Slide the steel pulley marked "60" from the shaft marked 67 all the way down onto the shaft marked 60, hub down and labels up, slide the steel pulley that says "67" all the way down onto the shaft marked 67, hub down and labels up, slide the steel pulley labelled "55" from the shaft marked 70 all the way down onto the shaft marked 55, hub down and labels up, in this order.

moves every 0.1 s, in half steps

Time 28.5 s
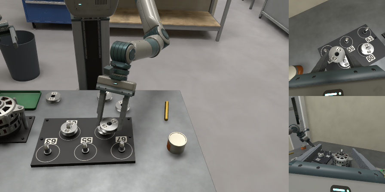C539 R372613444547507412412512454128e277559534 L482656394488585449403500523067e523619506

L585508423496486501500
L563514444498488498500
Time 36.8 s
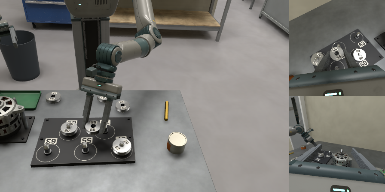C539 R371613444547507412412512454128e277559534 L466656389484584449405500530055e511615501

L464522440498504498500
L481522464
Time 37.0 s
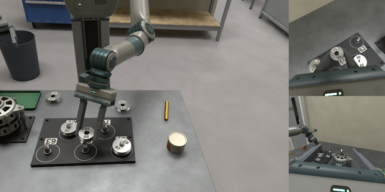C539 R371613444547507412412512454128e277559534 L463657384483584449405500531055e503609498

hold
L499504496498500500500
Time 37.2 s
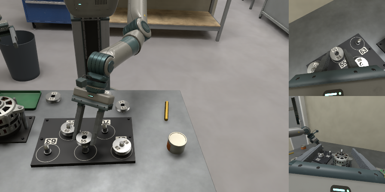C539 R372613444547507412412512454128e277559534 L461659381484584449405501531055e500607497

hold
L501498504
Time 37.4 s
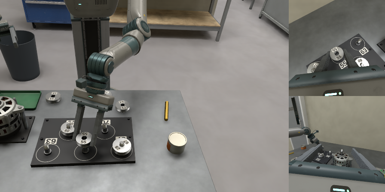C539 R372613444547507412412512454128e277559534 L461660381484584448405501531055e500608497

hold
hold
L501498504
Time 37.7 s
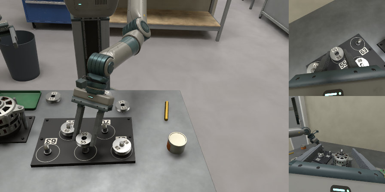C539 R372613444547507412412512454128e277559534 L461660381483584448405501531055e500608497

L499502504
L499506504
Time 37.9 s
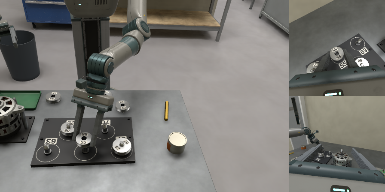C539 R372613444547507412412512454128e277559534 L461660381483584448405501531055e499608497

L501508504
L501510504
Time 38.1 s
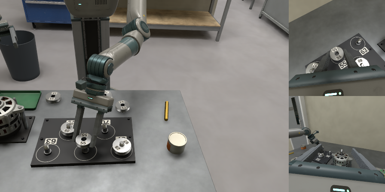C539 R372613444547507412412512454128e277559534 L461661381483584448405501531055e499608497

L501510504
L501510504
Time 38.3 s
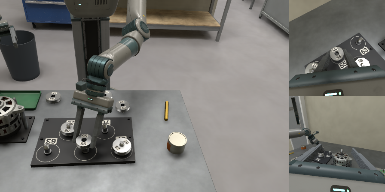C539 R372613444547507412412512454128e277559534 L461662381484584448405501531055e499608497

L501512504
L501514504
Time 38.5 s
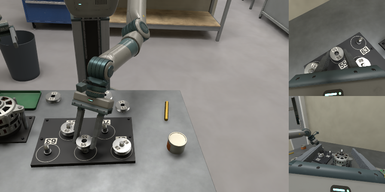C539 R372613444547507412412512454128e277559534 L461663381483584448405501531055e499609497

L501512504
L501510504
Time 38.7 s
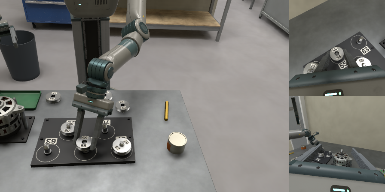C539 R372613444547507412412512454128e277559534 L461665381483584448405501531055e498609497

L501512504
L501512504
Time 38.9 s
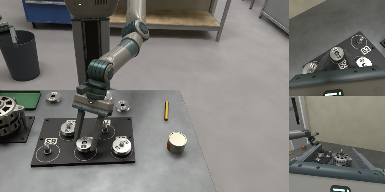C539 R372613444547507412412512454128e277559534 L461666381483584448405501531055e498610498

L501512504
L501516504
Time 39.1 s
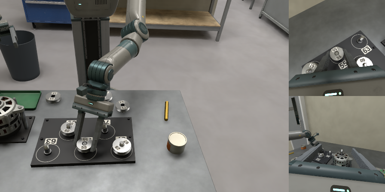C539 R372613444547507412412512454128e277559534 L461667381484584448405501531055e498610498

L501512504
L501512504
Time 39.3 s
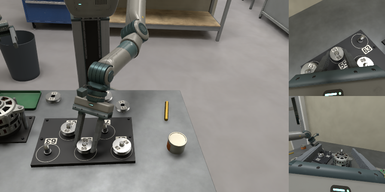C539 R372613444547507412412512454128e277559534 L461669381483584448405501531055e498610498

L501512504
L501512504
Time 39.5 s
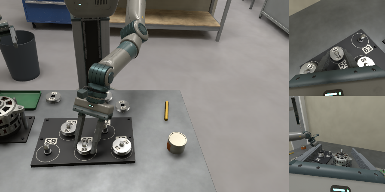C539 R372613444547507412412512454128e277559534 L461670381483584448405501531055e497611498

L501508504
hold
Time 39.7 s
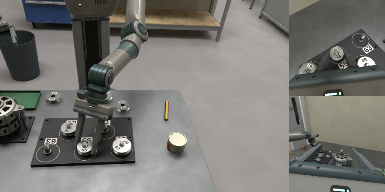C539 R372613444547507412412512454128e277559534 L461670381483584448405501531055e497611498

hold
hold
L501500504500500500518
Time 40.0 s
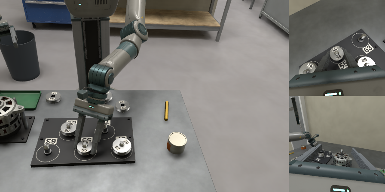C539 R372613444547507412412512454128e277559534 L461670381483584448405501531055e497611498

hold
L501498504
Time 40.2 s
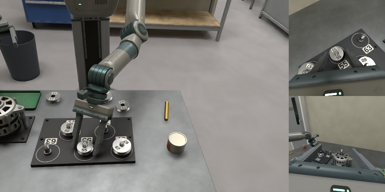C539 R372613444547507412412512454128e277559534 L461671381483584448405501531072e497611498

L502494504
L502492504
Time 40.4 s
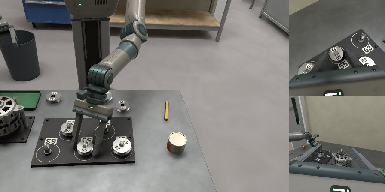C539 R371613444547507412412512454128e277559534 L460671381483584448405501531073e497611498

L502490504
L502472504
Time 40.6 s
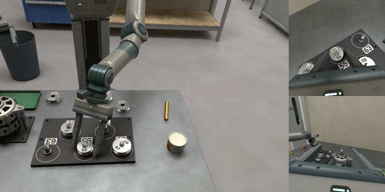C539 R372613444547507412412512454128e277559534 L461670381483584448405501531073e497611498

L503448506
L506414513e524488499
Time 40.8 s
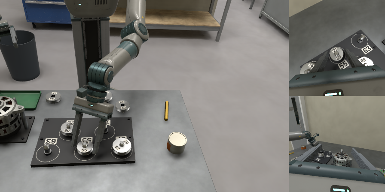C539 R372613444547507412412512454128e277559534 L461667381483584448405501531073e498610498

L510392529
L517386552
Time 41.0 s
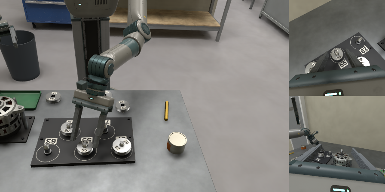C539 R372613444547507412412512453128e277559534 L461660382483584448405501531073e501610498

L525396571
L526418575
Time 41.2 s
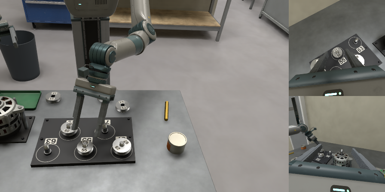C539 R372613444547507412412512453128e277559534 L463651387484583447405501531073e508611499

L522440566
L516462544
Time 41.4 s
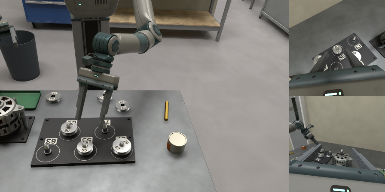C539 R372613444547507412412512453128e277559534 L465645393484583447405501531073e514613501

hold
L503492512
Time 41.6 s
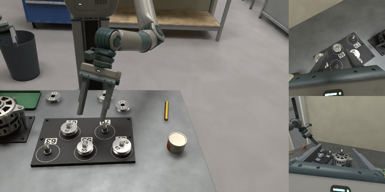C539 R372613444547507412412512454128e277559534 L466643395484584447405501531073e516613501

hold
hold
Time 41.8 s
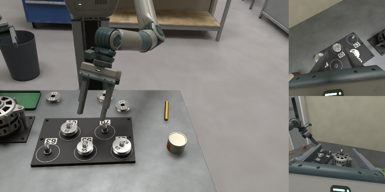C539 R372613444547507412412512454128e277559534 L465643395483584448405501531073e516613501

hold
hold
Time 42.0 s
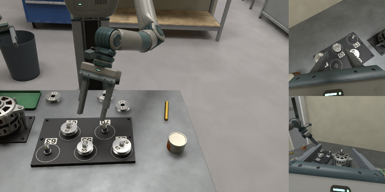C539 R372613444547507412412512454128e277559534 L465643395483584448405501531073e516613501

hold
hold
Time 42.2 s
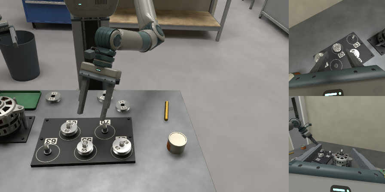C539 R372613444547507412412512454128e277559534 L466643396483584448405501531073e516613501

hold
hold
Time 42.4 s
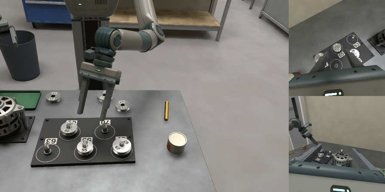C539 R372613444547507412412512454128e277559534 L466643395483584448405501531073e516613501

done
